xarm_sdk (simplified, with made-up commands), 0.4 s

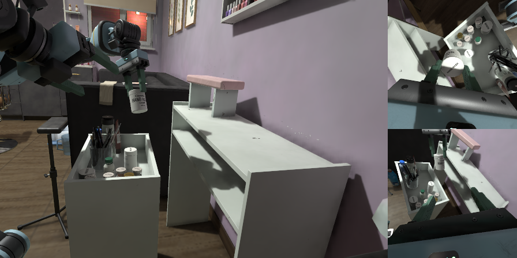R 449 87 960, 33 84 -44, 83 -3 55, 85. L 447 362 903, 28 -35 -89, -81 41 -42, 50. Camera 693 -382 1010, -6 96 -28, 99 8 8
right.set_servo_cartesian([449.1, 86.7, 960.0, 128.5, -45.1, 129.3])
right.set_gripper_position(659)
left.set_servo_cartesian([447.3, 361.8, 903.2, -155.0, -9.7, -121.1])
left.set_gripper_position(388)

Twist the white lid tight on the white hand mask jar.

right.set_servo_cartesian([449.2, 86.7, 960.0, 128.5, -45.1, 129.3])
left.set_servo_cartesian([435.9, 409.0, 891.2, -170.2, -15.3, -83.9])
left.set_gripper_position(313)
